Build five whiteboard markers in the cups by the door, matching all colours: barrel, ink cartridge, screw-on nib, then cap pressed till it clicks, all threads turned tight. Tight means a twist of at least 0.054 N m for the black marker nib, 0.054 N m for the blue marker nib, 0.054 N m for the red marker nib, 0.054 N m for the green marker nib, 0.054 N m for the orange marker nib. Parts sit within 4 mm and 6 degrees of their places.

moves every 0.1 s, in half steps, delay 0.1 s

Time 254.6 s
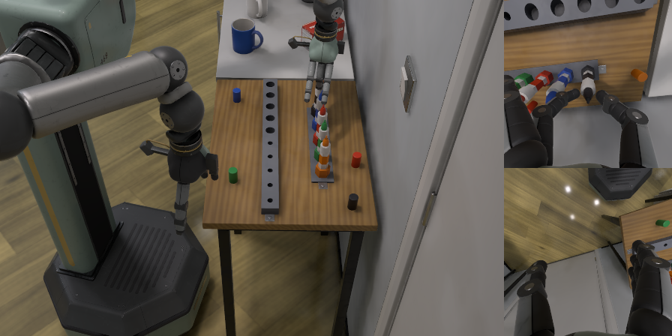C546 R470722442501600500525500597126t500425645i523574647m500574647r477574647e408636403 L547755578500600500513500599024t500522645i523397629m500480647r477398629e497659628

hold
hold
L499498503t500499500m500502500
L499498503500502500500t500495500m500505500
L498498501500504500500
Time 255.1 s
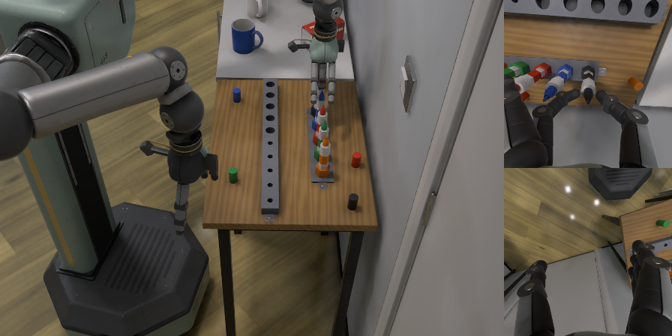C546 R470722442500600500525500597126t500425645i523574647m500574647r477574647e408636403 L547755579500600500503500600023t500521645i523397629m500481647r477398629e497660628

L498498501500512500500t500495500m500505500
L498498501500548500500t500495500m500505500
L498498501500586500500t500495500m500505500e501482489
L498500501500604500500t500497499m500505498r500501501
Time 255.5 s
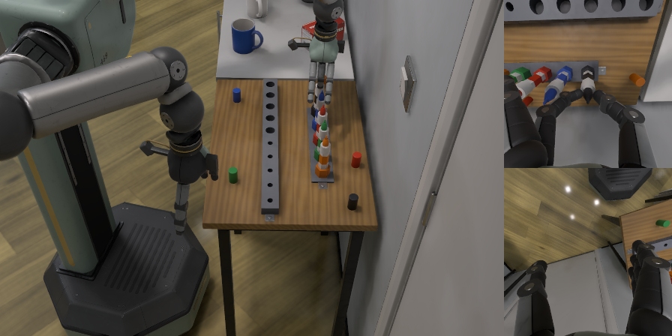C546 R470722442500600500525500597126t500425645i523574647m500574647r477574647e408637403 L547755579500600500528500596013t500516645i523397629m500485647r477398629e497658628

L496500501500606500500t500493497i500503503m500513494r500503503
L498500501500606500500t500488494i500506505m500521489r500506505
L498498501498608501500t500486494i500506505m500521490r500506505e500478487
L498498501498606501500t500486494i500506505m500522490r500506505e501488491
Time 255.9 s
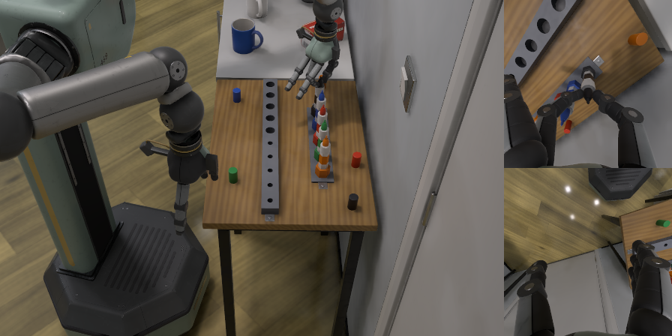C546 R470722442500600500525500597126t500425645i523574647m500574647r477574647e408637403 L547755578500600500588500547010t500515644i523401632m500487646r477401632e497654626

L498498501500608500500i500506505m500521490r500506505
L496500501500608500500i500506505r500507505e502498493
L498498501500606500500t500486494i500506505r500507505e501504497
L498498501500606500500r500507504
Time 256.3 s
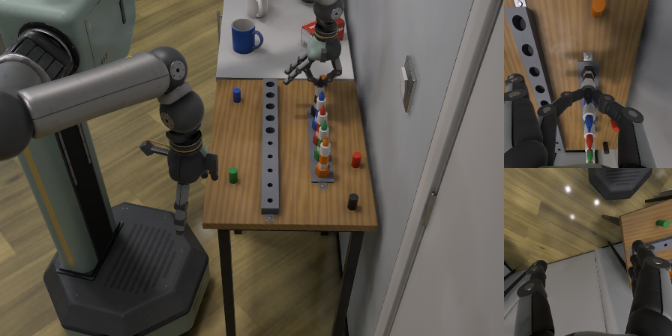C546 R470722442500600500525500597126t500425645i523574647m500574647r477574647e408637403 L546755579499600500595501469010t500515644i523407637m500487646r477408638e497653625

L498498501500608500500i500503502r500507504e501500497
L498498501498608501500
L498498501498604501500r500506503e502506499
L498498501500594500500
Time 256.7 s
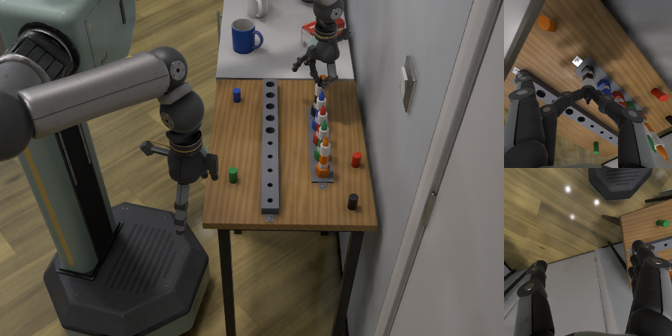C546 R470722442500600500525500597126t500425645i523574647m500574647r477574647e408637403 L547755579499600500544500410010t500515644i523413641m500487646r477415642e497653625

L496498501500586500500r500505502
L496498501500570500500r500504502e502506499
L498498501499556498500
L501498502500532500500t500488495m500518492r500502501
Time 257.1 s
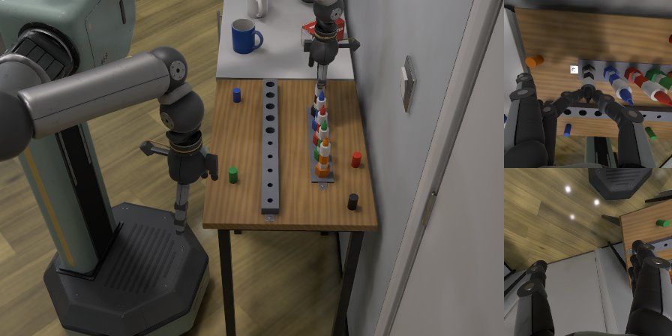C546 R470722442501600500525500597126t500425645i523574647m500574647r477574647e408637403 L546755579500600500487500401010t500515644i523413641m500487646r477421644e497653626

L500498500500512500500t500487494m500520491
Lt500486494m500520491
hold
Lt500490496i500499499m500516494
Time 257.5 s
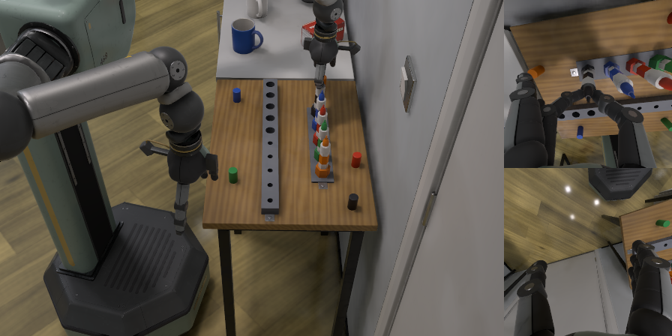C546 R470722442500600500525500597126t500425645i523574647m500574647r477574647e408637403 L546755579500600501477501403009t500515644i523413641m500488646r477422645e497653625

Lt500496499i500499500m500505498
L498496501t500501500m500499500
Li500499499
L499496503t500501500
